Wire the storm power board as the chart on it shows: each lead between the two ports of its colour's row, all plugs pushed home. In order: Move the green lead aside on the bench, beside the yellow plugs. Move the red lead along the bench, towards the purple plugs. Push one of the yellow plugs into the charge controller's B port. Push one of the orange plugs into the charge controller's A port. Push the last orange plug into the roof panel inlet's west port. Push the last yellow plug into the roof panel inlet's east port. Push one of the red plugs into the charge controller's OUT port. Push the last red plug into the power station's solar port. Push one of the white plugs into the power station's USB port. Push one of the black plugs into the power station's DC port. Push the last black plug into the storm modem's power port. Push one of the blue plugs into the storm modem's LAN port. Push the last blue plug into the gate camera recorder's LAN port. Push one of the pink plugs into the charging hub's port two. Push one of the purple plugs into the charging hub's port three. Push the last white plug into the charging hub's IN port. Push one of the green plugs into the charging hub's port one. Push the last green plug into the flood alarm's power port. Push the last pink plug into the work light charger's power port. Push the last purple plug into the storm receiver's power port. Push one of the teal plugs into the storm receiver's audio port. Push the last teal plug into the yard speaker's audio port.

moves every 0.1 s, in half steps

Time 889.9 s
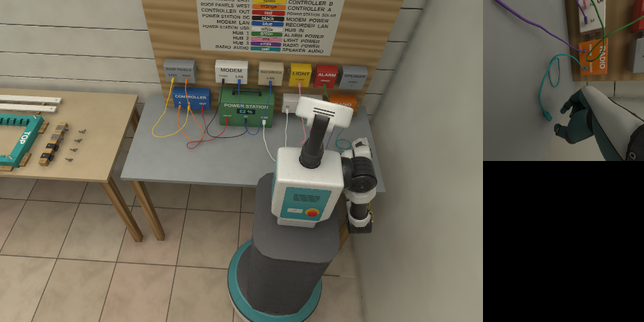C553 R656825513563575520473497596012t515527624i515566626m506543574r490540566l478539559e621805405

R495524498508502474500
R495524498508500474500
R495526498506500475500
R494532500505502477500
R494528502503500484500
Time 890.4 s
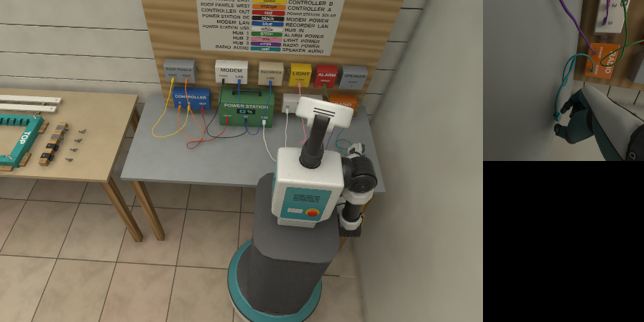C553 R656832512577560523473498596012t515527624i515566626m506543574r490540566l478539559e610807402

R496520501
hold
R499502498
hold
Rt501505500i500493500
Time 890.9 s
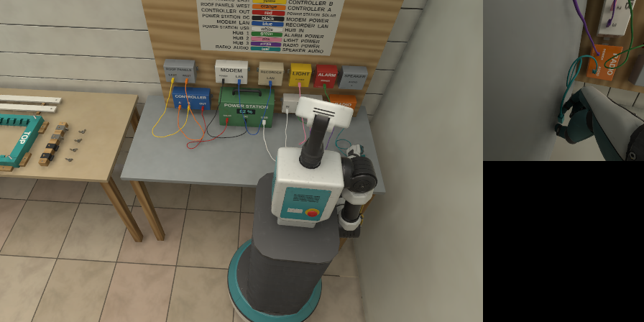C553 R656834513578557524473498596011t514528624i515567626m506543574r490540566l478539559e609808402

hold
Ri501492499
Rt501505500i501491499
Rt501505500i501492499
Rt501505500i501493500
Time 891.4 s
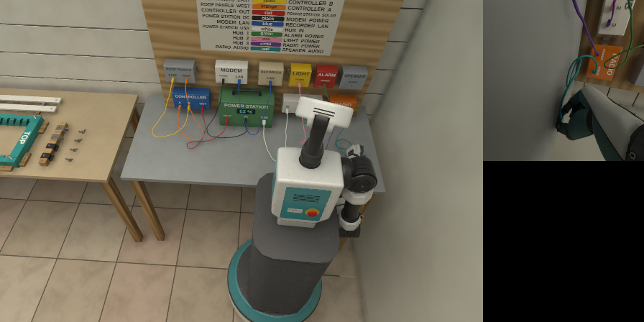C553 R656834513578557524472498596002t514534625i515559627m506543574r490540566l478539559e609808402

Rt501503499i501494498
R500502500t502509497i502488496m500500499r500500498l501500499
Rt502515494i503482492m500500497r500500497l501500497
Rt502517494i503481492
Rt502517494i504480492m500500497r500500497l501501497
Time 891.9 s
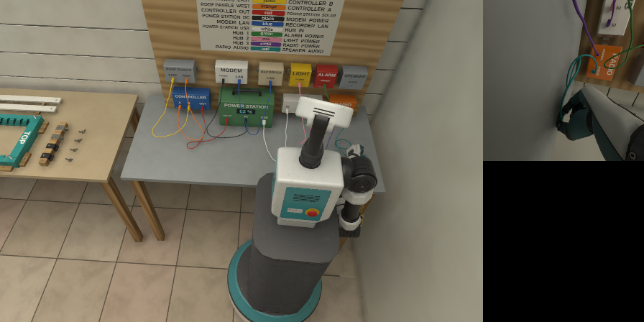C553 R656834513578557524472497596000t514536624i516557626m506543572r490540563l479539557e609808402

Rm500500497r500500497l501501497
Rm500500497
Rm500500497r500500497l500500498
Rt505516495m500500497l500500498
hold
